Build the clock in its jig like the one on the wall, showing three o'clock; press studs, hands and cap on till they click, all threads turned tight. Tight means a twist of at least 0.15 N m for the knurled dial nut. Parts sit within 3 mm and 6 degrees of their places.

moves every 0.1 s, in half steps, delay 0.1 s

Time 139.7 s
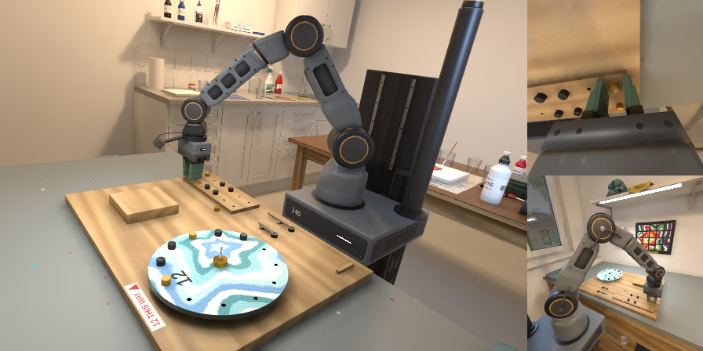C520 R456589479500600500433500574026e522484478

R500500500500500500474
hold
hold
hold
hold
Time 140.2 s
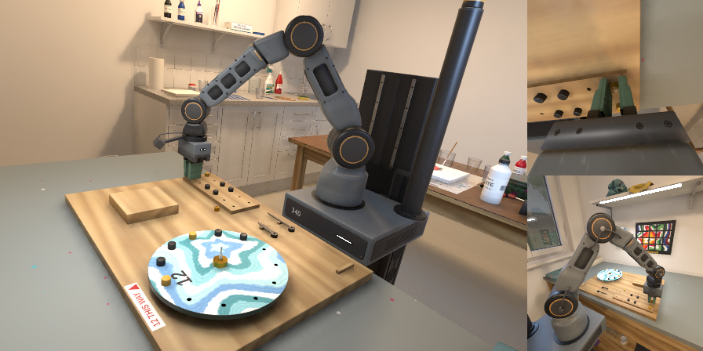C520 R456589479500600500433500574014e522484478

hold
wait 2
R503472495
R510444486
R525440459
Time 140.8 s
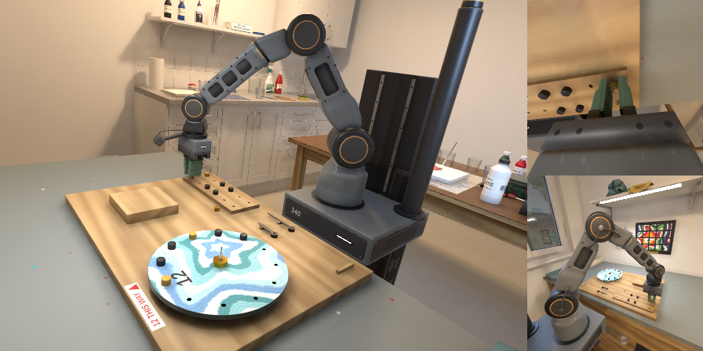C520 R457586478499600500433500574014e523483477

R541452432
R552470414
R555486411
R555496409
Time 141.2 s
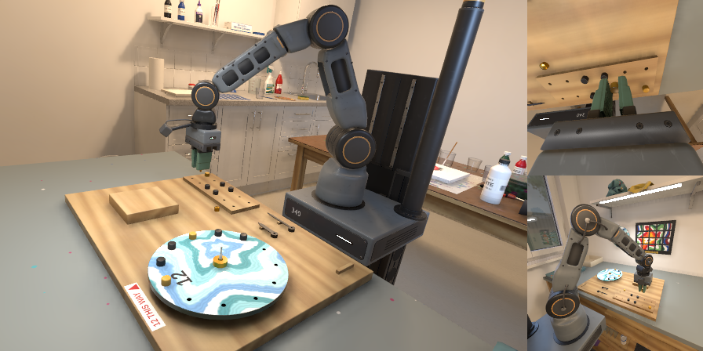C520 R466577463499600500433499574014e534477473

R555500409
R558502408
R556502407
R555502409
